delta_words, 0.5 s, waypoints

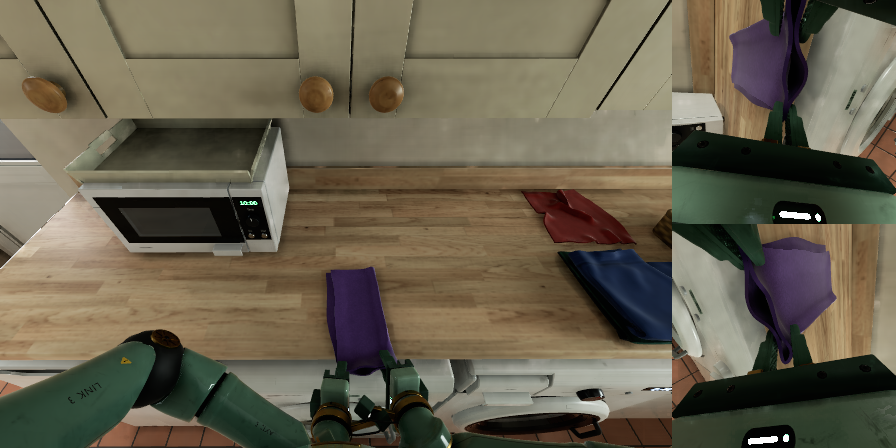R 107 647 211, -16 58 80, -1 -81 59, 19. L 13 655 195, 14 58 81, 1 81 -58, 6. Base. Head 0 46. Camera 1583, 0 72 70, 100 0 0

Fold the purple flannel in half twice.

R down 10 near 8 close 14 L open 1
